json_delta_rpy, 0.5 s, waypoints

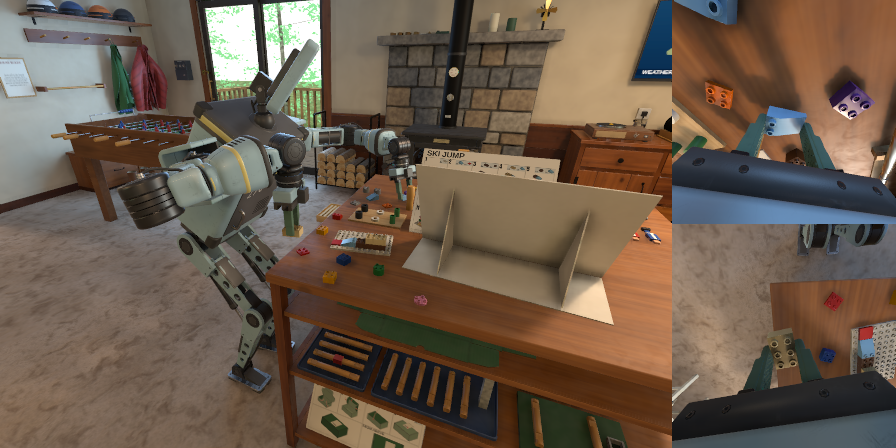R 402 -284 149, 1 1 -100, -19 98 1, 31. L 557 380 32, 24 -16 -96, 54 84 0, 47. Base. Camera 829 -972 540, -36 83 -43, 92 40 0

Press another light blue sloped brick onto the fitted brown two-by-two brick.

{"right": {"position": {"x": -0.3, "y": 0.1, "z": 0.2}, "grip": 0.00}, "left": {"position": {"x": -34.6, "y": 0.6, "z": -3.1}, "rotation": {"roll": -0.1, "pitch": 0.1, "yaw": 0.0}, "grip": 0.33}, "base": {"forward": -0.1, "left": -0.1, "turn_left": 0.0}}
